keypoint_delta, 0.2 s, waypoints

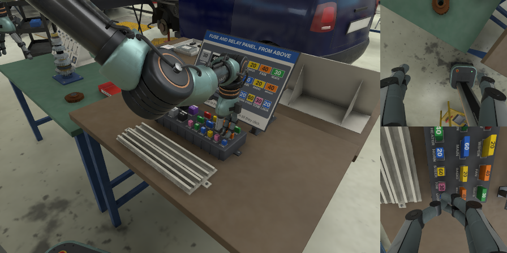R 119 491 635, 0 100 0, 68 0 74, 0, tips 0 -1 144, 12 3 145, -12 4 145. L -727 357 994, 0 100 0, 96 0 -29, 126, tips 0 75 145, 12 -74 147, -12 -74 147. Base. Camera 1442, 1 59 81, 100 -1 0

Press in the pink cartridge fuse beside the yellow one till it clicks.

R487498511497500497503500504t500511494i500490495m500491496 L499500500501501500501501500 B500500500
